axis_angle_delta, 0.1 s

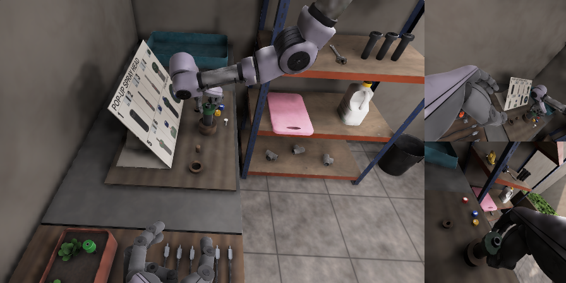R 363 -401 982, 0 0 -100, -87 -50 0, 48, tips 9 14 124, 23 77 126, 5 77 125, -12 42 56, -28 40 51. L 431 192 1230, -24 -88 -42, -97 26 0, 52, tips 15 -14 125, 23 -80 126, 5 -81 125, -11 -40 66, -27 -37 60. Base. Camera 409 322 1563, -7 -68 -73, -100 5 4

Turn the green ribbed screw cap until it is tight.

right position: 0.0 0.0 0.1; rotation: 0.00 0.00 1.00 1.3; gripper: 4.8; thumb: 0.0 0.0 0.0; index: 0.0 0.1 0.0; middle: 0.0 0.1 0.0; ring: 0.0 0.0 0.0; little: 0.0 0.0 0.1
left position: 0.0 0.0 0.0; rotation: -0.15 -0.99 0.04 0.1; gripper: 5.2; thumb: 0.0 0.1 0.0; index: 0.0 0.0 0.0; middle: 0.0 0.0 0.0; ring: 0.0 0.0 0.0; little: 0.0 0.0 0.0
base: 0.0 0.0 0.0
